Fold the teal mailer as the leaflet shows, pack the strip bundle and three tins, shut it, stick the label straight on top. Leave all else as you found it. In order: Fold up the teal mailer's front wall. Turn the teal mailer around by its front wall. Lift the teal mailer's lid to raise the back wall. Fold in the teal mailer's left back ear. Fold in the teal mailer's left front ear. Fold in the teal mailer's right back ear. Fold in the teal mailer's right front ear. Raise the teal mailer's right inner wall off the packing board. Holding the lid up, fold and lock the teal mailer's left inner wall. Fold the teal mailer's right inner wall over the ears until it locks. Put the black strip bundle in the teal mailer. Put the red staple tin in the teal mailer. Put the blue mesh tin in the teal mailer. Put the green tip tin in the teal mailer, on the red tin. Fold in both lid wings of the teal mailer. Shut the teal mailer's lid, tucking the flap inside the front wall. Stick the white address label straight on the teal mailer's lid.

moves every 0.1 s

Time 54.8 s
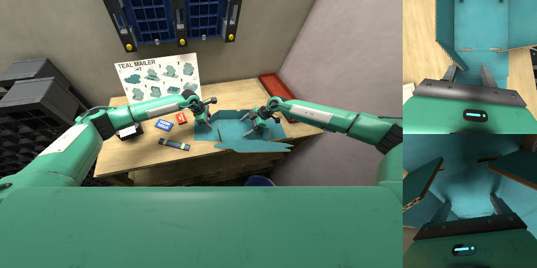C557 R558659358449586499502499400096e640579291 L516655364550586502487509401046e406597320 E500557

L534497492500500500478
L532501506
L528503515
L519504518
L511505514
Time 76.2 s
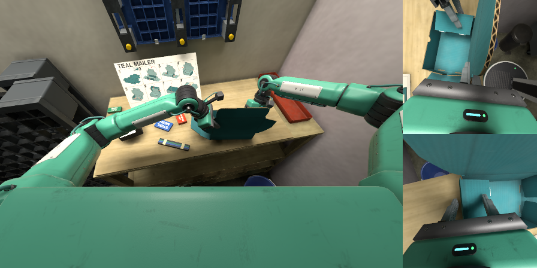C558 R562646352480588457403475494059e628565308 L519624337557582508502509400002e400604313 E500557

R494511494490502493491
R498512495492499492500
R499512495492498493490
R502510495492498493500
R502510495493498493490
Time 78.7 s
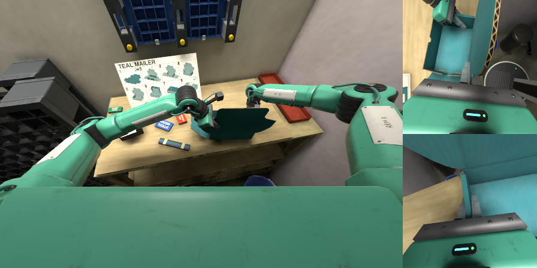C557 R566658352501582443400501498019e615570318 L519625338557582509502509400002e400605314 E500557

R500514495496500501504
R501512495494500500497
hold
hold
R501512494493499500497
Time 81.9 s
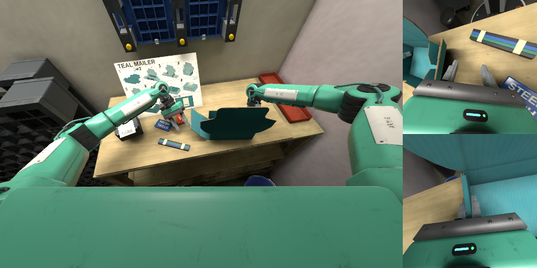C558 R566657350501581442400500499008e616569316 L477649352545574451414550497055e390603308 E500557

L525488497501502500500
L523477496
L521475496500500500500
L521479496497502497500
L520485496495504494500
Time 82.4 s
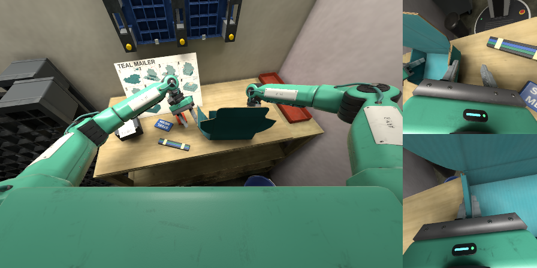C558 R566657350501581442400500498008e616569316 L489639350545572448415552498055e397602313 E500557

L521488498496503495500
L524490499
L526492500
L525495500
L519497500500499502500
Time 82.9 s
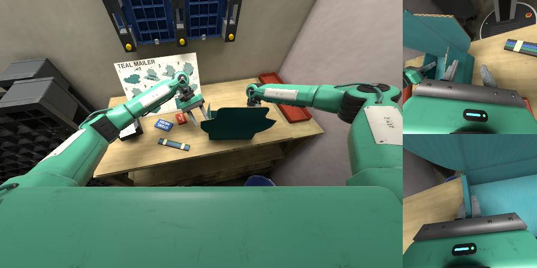C558 R566657350501581441400500498008e616569316 L502635350546570445416554498055e407602317 E500557

L513497499500499504500
L512499500500500505500
L515502500500500504500
L515505500500500504500
L514508499500500504500
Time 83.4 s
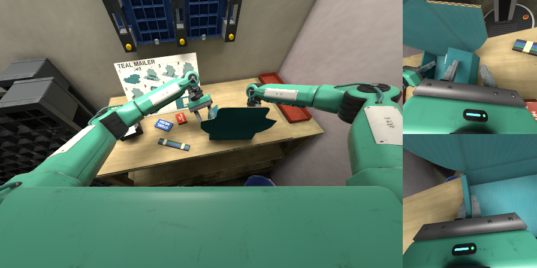C558 R566657350501581442400500498008e616569316 L510636350540573445412547498055e415600320 E500557

L512511499500500505500
L510513499500500505500
R499500498 L506514500500500504500
L504516500500500505495
L502514499500500507500
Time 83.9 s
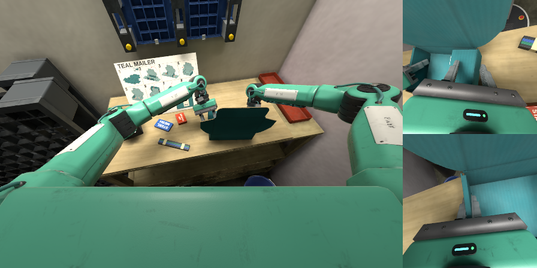C558 R566657350501581442400500498008e616569316 L514644350533576444408538498050e422600322 E500557

L502511499500500509493
L501508499501499510500
L501508500502499510500
L501509500502499511500
L500510500502500511494
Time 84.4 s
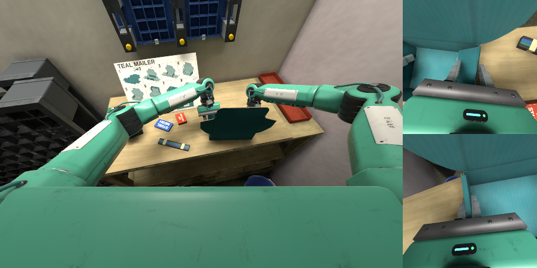C558 R566657350501581442400500498008e616569316 L515649351518582446402520497039e429598324 E500557

L499512500502500511500
L499513500502500511490
L496512499502500509488
L496510498501500506487
L493508498500500505500
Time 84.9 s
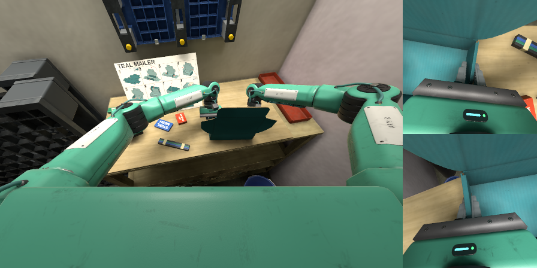C558 R567657350502581442400501498008e616569316 L513654351504586448400503498017e434595326 E500557

L494504498500500503491
L494501498500500500492
L497499498500500497495
L498498498500500498495
L500499499500499500500
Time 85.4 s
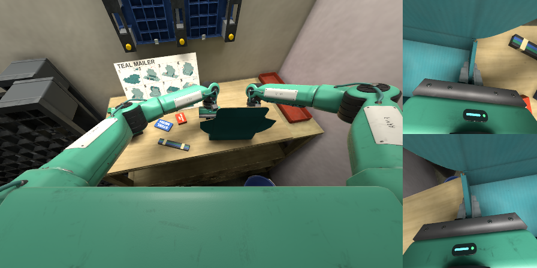C558 R566657350501581441400500498008e616569316 L511654351501585448400500498008e434595325 E500557

L500500499
L500501499501500500500
hold
hold
R499500498498500500507 L500508499500500499507
L500515499
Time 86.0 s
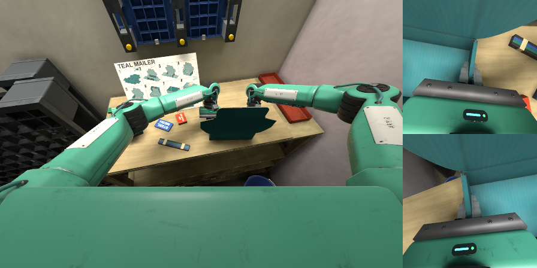C558 R566657350501581441400500499009e616569317 L511655351501585448400500498009e435595326 E500557

L500521499
L499524499501499500507
L499523498
L500521497
hold
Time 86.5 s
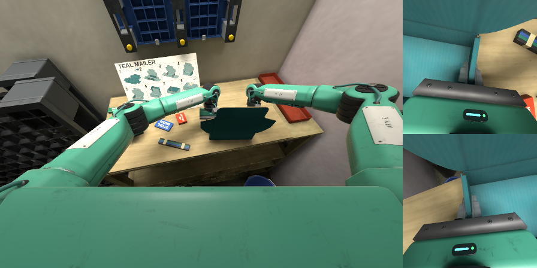C557 R566657351501581441400501499009e615570318 L511658353500588453400499499009e435596326 E500557

R499500499498499501515 L500516495494499499510
L500516495493499499504
L499515494492500500497
L498514494
hold
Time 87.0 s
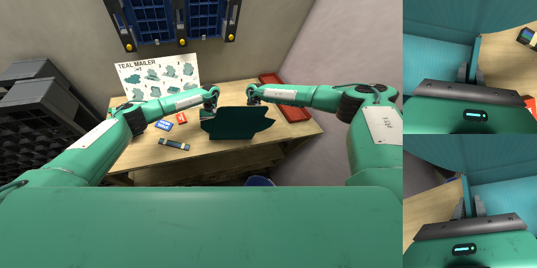C557 R566657351501580440400500498024e615570318 L512659353502590456400501498017e434596326 E500557

L498513493491500501497
hold
hold
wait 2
R499499500499500500476 L498507493
R499497499 L498499493
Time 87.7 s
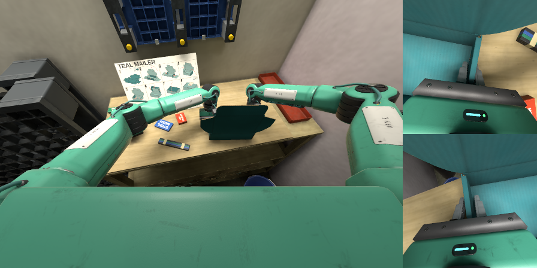C557 R566657350501580440400500499013e615570317 L511659353502589455400501497014e434596326 E500557

R499497499 L498482494
R498497499 L498465495
L499452496
L496452496498500500540e492473509
L483468496501495500540e475479506
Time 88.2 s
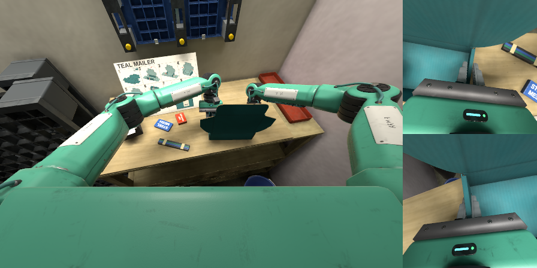C558 R566656349501580440400500498008e615569316 L511641351501586449400500497022e431588328 E500557

L466487495503490501538e456492497
R499499497500499500500 L448497492505484501500
R498499494500497500500 L437497490507480502500
R499499489500496500500 L435497487510474504500
R499499487500495500500 L441498484511469506500
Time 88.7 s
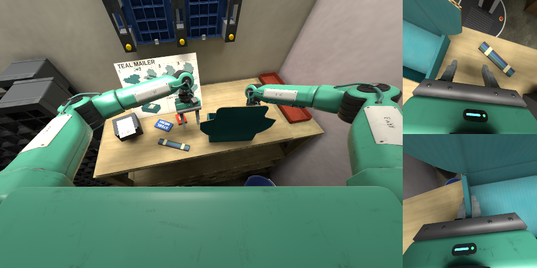C558 R566656347503580440400500495008e616569315 L484637347512592463406498465060e396586320 E500557

R499499489500494500500 L453501479512463510500
R499499492500493501500 L464503477512458513500
R499499496500494501500 L474503477512457514500
R499500499500495500500 L479503478511458514500
R499500501500496500500 L485503482509467511500
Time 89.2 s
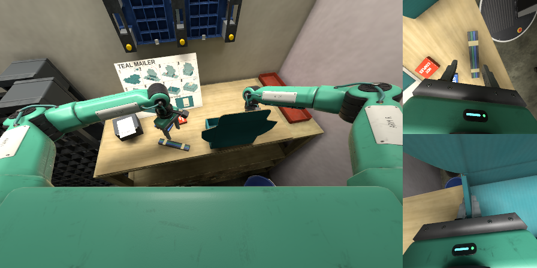C558 R565656344510580440401500484008e616569316 L465638336506600494456497410060e374583307 E500557

R499499501500497500500 L489502488506478507500
L495501494503489503500
hold
L500500499
L500499499
hold
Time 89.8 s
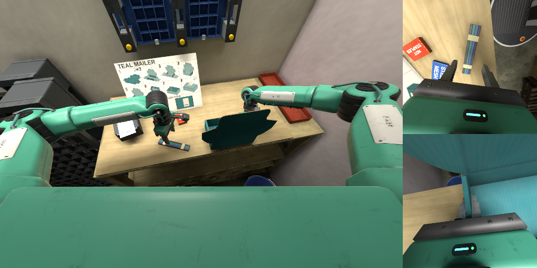C558 R565656344512580441402500481008e615569317 L462639333501600500476500403060e372584305 E500557

hold
R500500499 L500499498
R501500499
hold
L500499499
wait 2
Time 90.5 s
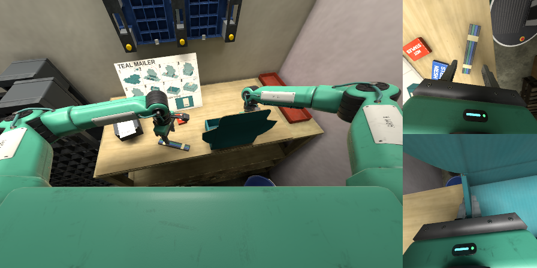C558 R565657344511580441402500481008e615569317 L462639332501600500475500403060e372584306 E500557

R500499498500499500517 L501505499500500501496
L502513499
R500499499500500500500 L503525500500501500496
R500498500 L503533501
R499489501 L502534500500501500496
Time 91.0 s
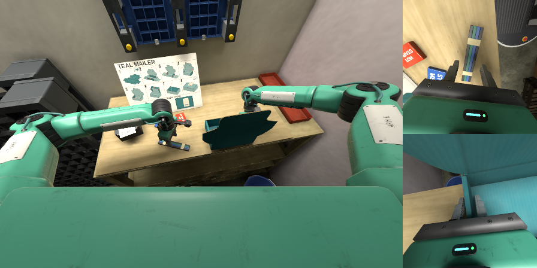C558 R565656344512580441402500481025e615569317 L464651333500600500475500403048e374588305 E500557

R498477503 L501529500
R498460507 L500522499501500500496
R500448510501498501519 L500516499
R512457509504485506500 L500508499500500500496
R526474509507471511500e517480489 L500501499
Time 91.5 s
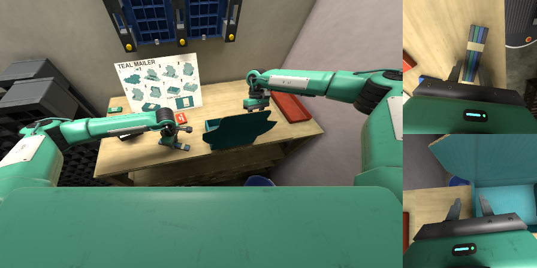C558 R569636349515583447406495466044e619559315 L464660333500600500474500403040e376593304 E500557

R532483508509464514500e522484484 L501493499500500500496
R533483509510462514500e528487478 L501484499
R533482509510462515500e529488474 L500470499500500500496e499495502
R533482509509463514500 L501459500500499500500e499483508
R533482509510463514500 L508453507500493500496
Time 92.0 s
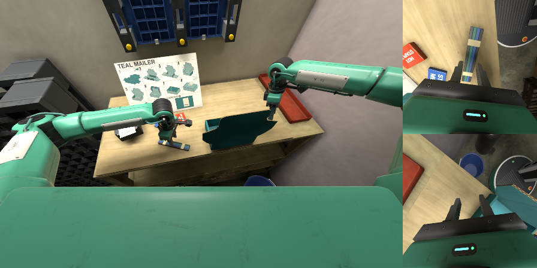C558 R586627355518595476453487412044e634551302 L464646334500600500476500403028e375589306 E500557

R533483509510463514500 L518454517501485500500
R533484509510463514500 L534471527500478500496
R531484509509465514500 L548490532500474500500
R524487507507472511500 L559499525500481500496
R516491504505481507500 L564500515501491499500
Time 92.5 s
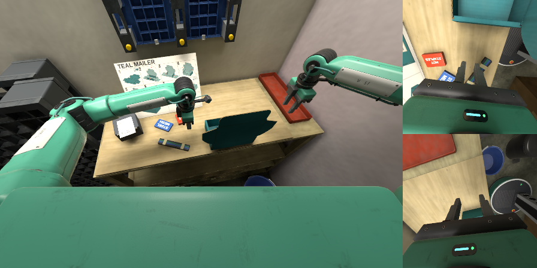C558 R601619359502600499514498401044e648550282 L488636347500600499511499401020e395587320 E500557

R507495501503490503500 L565500510501496499496
L566500508501497500500
L566500508500497500496
L565500508500498499500
L557500507501498499497
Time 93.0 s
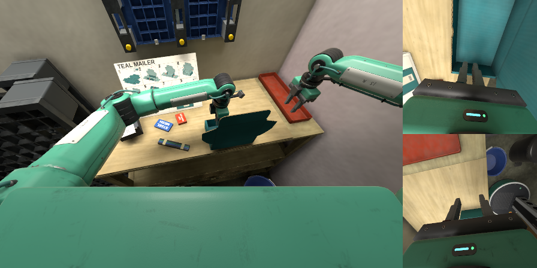C558 R602619360500600500519500402044e649550280 L523636351500600499517499401008e429587328 E500557

R498498498 L548500505
L532500503501499500497
L519500502
L508500501501500499497
hold
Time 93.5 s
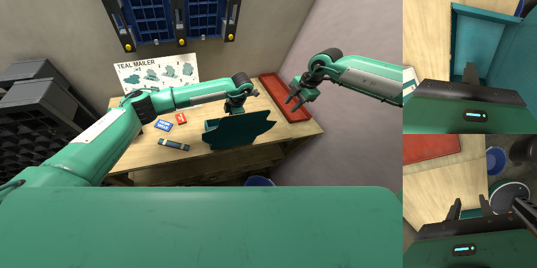C558 R602619360500600500519500402044e649550280 L536636353500600500519500402000e445585329 E500557

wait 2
L499499499
hold
L498499499
hold
R498498499 L498499499
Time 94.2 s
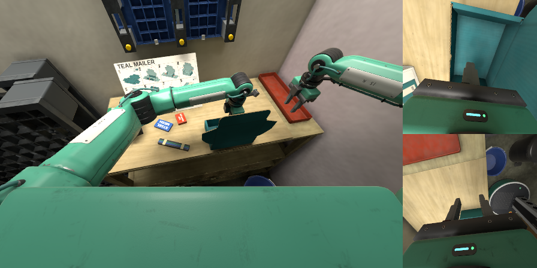C558 R602619360500600500519500402044e649550280 L536636353500600500519500402000e445585329 E500557

hold
hold
R499499499
L496499499500500500540
L490499498500500500540
L480498496500501500540
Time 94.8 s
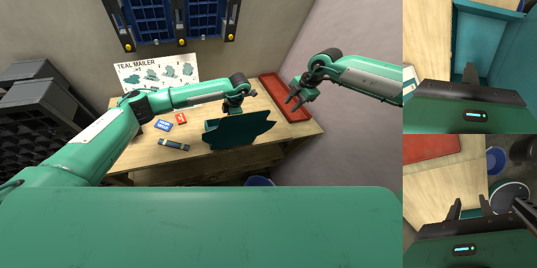C558 R602619360500600500519500402044e649550280 L533636353500600500518500402000e443585329 E500557

L468498494500502500540
L455499493500503500540
L443500492500503500540e447506495
L438499491500504500540e442506491
L436499490500504500525
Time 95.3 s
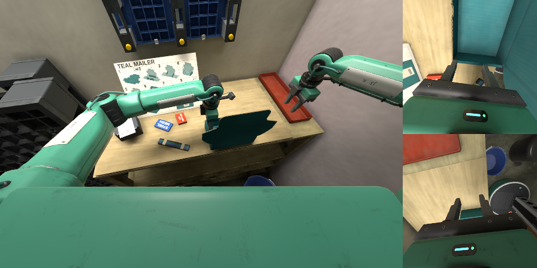C558 R602618360500600500519500402044e649550280 L506636349500600501512501401065e418587327 E500557

L435499490500504500500
L435499490499504501500
L436500486499507501500
L440502480500512500500
L448504474500517500500
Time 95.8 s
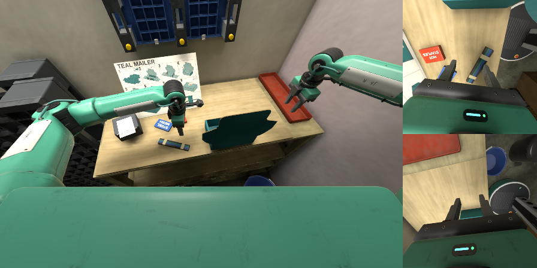C558 R602618360500600500519500402044e650550280 L473637342501600501497501400065e386585315 E500557

L460505471499519501500
L473504475499517501500
L483503482500512501500
L490502490500507500500
L496501495
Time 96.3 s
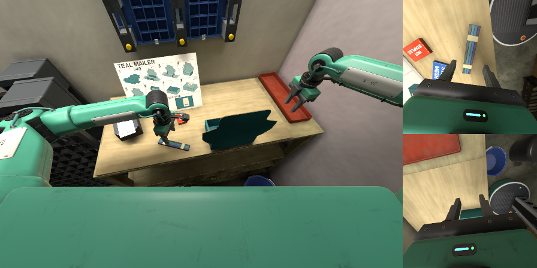C558 R602618360500600500519500402044e650550280 L462639333500600500474500403065e372583306 E500557

hold
L500499499
hold
L500502500500500500496
L500509500
L501519499500500500496
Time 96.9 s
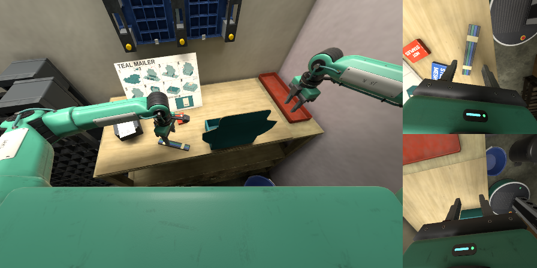C558 R602618360500600500519500402044e650550280 L462642333500600500474500403057e372584306 E500557

L502529500
L503533500500501500496
L502532500
L500527499500500500496
L499519499
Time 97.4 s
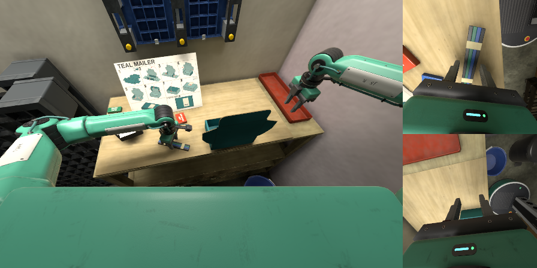C558 R602618360500600500519500402044e650550280 L463658333500600499473499404049e375591304 E500557

L499512499501500500496
hold
L500500499500500500496
hold
L499499499500500500496
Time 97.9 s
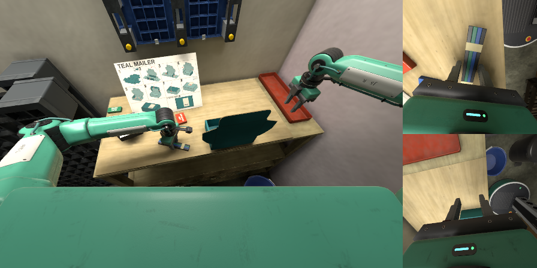C558 R602618360500600500519500402044e650550280 L464660333500600500473500404037e375593304 E500557

hold
L499499499500500500496
hold
L500499499500500500496
hold
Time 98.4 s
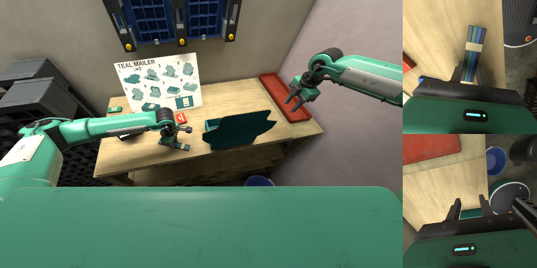C558 R602618360500600500519500402044e650550280 L463660333500600500473500404032e375593304 E500557

L499499499501500499496
hold
L499496499500500500500
L500490499
L500478500
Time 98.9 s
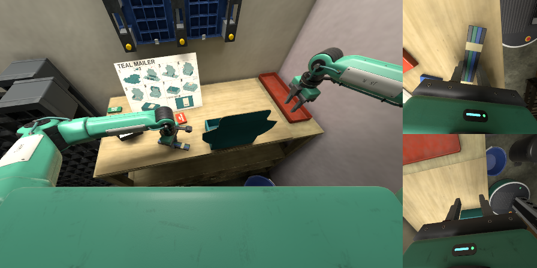C558 R602618360500600500519500402044e650550280 L464657332500600500473500404031e375592304 E500557

L499464500
L503454504500496500500
L511450512500489500500
L526461522500481500500
L542481531500474500500
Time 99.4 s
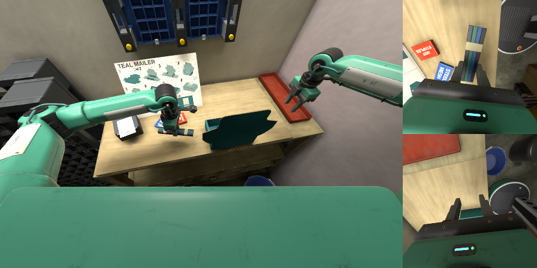C558 R602618360500600500519500402044e650550280 L472636340500600500494500400031e380585311 E500557

L554496530500477500500
L561499521501486499500
L565499512501493499500
R499498498500500500500 L567499508501497500500
L567499507501498500500
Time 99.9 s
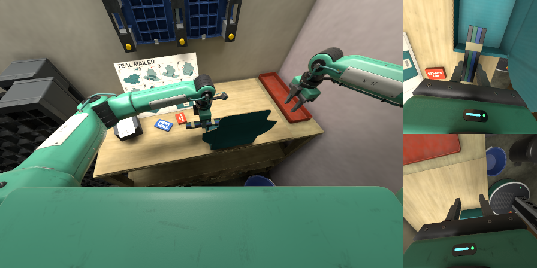C558 R602618360500600500519500402044e649550280 L505636349499600500515500401031e412588325 E500557

L567499508501498499500
L561499508501498499500
L552499506501498499500
L540499504501498499500
L525500503
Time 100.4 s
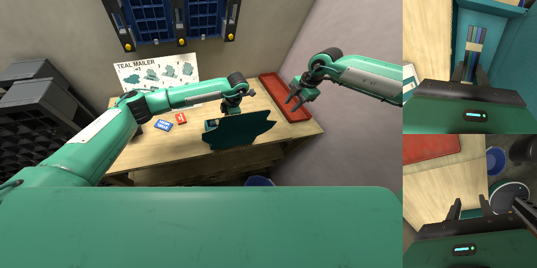C558 R602618360500600500519500402044e649550280 L533636353500600500519500402031e441586329 E500557

L513500501
L504499500
L500498499500500500500
hold
L499499499
L499501497499500500500
